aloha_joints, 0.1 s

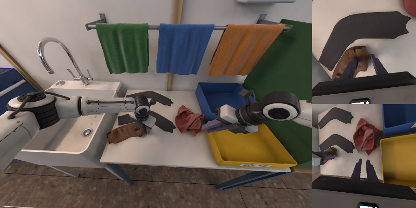R joints 82 77 -92 128 80 -59 69, 415 -241 931, 29 30 -91, -24 -89 -38, 18. L joints 77 19 -102 88 68 -74 45, 490 74 800, 15 6 -99, -47 -88 -12, 54. Torso joints 389. Base. Head 0 45. Camera 151 0 1360, 71 0 -71, 0 -100 0
[1.346, 0.337, -1.774, 1.529, 1.195, -1.297, 0.792, 0.43, 1.434, 1.348, -1.599, 2.235, 1.402, -1.028, 1.212, 0.14, 0.389, 0.000, 0.000, 0.000, 0.000, 0.787]

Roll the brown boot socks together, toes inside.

[1.350, 0.329, -1.782, 1.529, 1.184, -1.308, 0.802, 0.28, 1.434, 1.348, -1.599, 2.234, 1.402, -1.028, 1.211, 0.14, 0.389, 0.000, 0.000, 0.000, 0.002, 0.787]
